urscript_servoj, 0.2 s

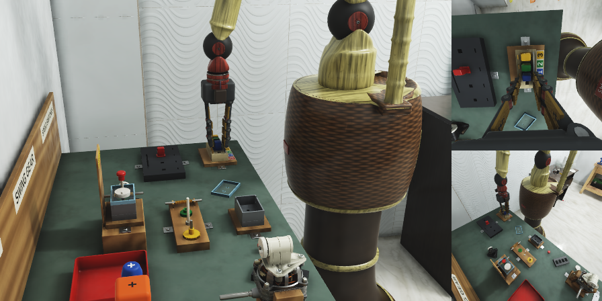R joints 3 7 46 113 0 13 -97, 406 -18 70, 1 0 -100, -100 -7 -1, 30. Torso joints 266. Camera 558 1353 605, -12 -92 -38, -99 13 0
servoj([0.0498, 0.1243, 0.8004, 1.9737, 0.0039, 0.2336, -1.6967])
rq_move(197)
set_torso([0.266])

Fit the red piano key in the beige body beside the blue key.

servoj([0.0498, 0.1163, 0.7955, 1.9786, 0.0039, 0.2414, -1.6968])
